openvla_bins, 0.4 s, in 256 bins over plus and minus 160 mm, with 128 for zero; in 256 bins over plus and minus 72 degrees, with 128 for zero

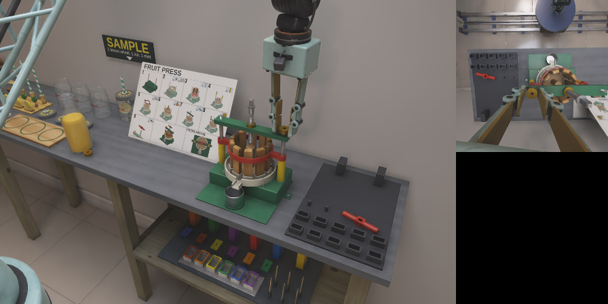R 160 -75 987, 2 83 56, -79 -33 51, 37. Camera 737, -2 -83 -56

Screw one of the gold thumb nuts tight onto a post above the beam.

129 128 128 127 86 100 54
